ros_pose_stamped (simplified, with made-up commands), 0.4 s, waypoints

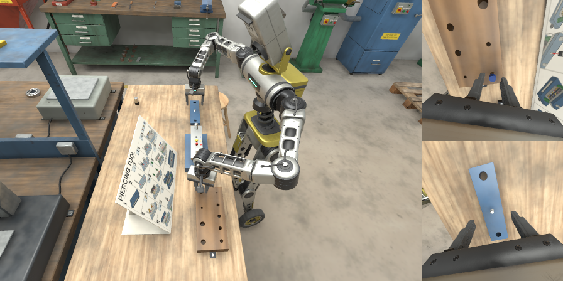R 303 -292 79, 0 0 -100, 97 -26 0, 79. L 437 281 66, 0 0 -100, 82 -57 0, 34. Base. Camera 607 769 921, -26 -64 -73, -95 32 5
right_pose: {position: {x: 0.3028, y: -0.2920, z: 0.0788}, orientation: {x: 0.792, y: 0.610, z: -0.001, w: 0.001}}
right_gripper: {position: 0.0789}
left_pose: {position: {x: 0.4367, y: 0.2814, z: 0.0664}, orientation: {x: 0.887, y: 0.461, z: 0.002, w: 0.000}}
left_gripper: {position: 0.0345}
base: {forward: 0.0000, left: 0.0000, turn_left: 0.000}

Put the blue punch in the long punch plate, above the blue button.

right_pose: {position: {x: 0.3027, y: -0.2920, z: 0.0788}, orientation: {x: 0.792, y: 0.610, z: -0.001, w: 0.001}}
left_pose: {position: {x: 0.4367, y: 0.2814, z: 0.0562}, orientation: {x: 0.888, y: 0.461, z: 0.002, w: 0.000}}
